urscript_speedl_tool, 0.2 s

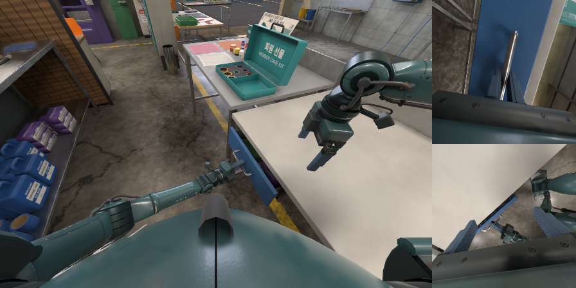R 257 322 271, -2 100 2, -17 1 -99, 107. L 116 580 401, 79 17 59, 16 -98 6, 12. Base. Head 0 48. Camera 1312, 0 74 67, 100 0 0

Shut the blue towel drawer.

speedl(in_tool([0.068, 0.028, -0.016, -0.02, 0.02, -0.27]), a=5) # right
rq_move(0) # right
speedl(in_tool([-0.020, 0.015, 0.082, 0.00, 0.00, 0.00]), a=5) # left
rq_move(254) # left
set_base([0.000, 0.000, 0.00])
set_head([0.00, 0.00])
